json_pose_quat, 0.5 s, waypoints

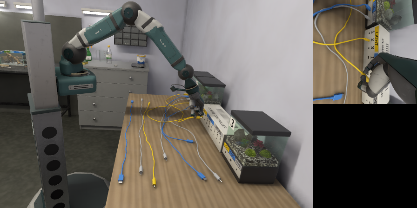R 517 -439 82, -27 -46 -85, 93 9 -35, 1, tips 18 34 107, 19 54 109, 6 46 62. Base. Camera -175 -1076 491, 53 77 -35, 84 -54 8
{"arm": {"position": [0.517, -0.439, 0.082], "rotation": [0.048, 0.614, 0.738, -0.274], "gripper": 0.001, "thumb": [0.018, 0.034, 0.107], "index": [0.019, 0.054, 0.109], "middle": [0.006, 0.046, 0.062]}, "base": [0.000, 0.000, 0.000]}

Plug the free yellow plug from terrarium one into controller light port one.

{"arm": {"position": [0.583, -0.346, 0.064], "rotation": [0.018, 0.360, 0.876, -0.319], "gripper": 0.000, "thumb": [0.019, 0.047, 0.098], "index": [0.023, 0.037, 0.096], "middle": [0.006, 0.046, 0.061]}}
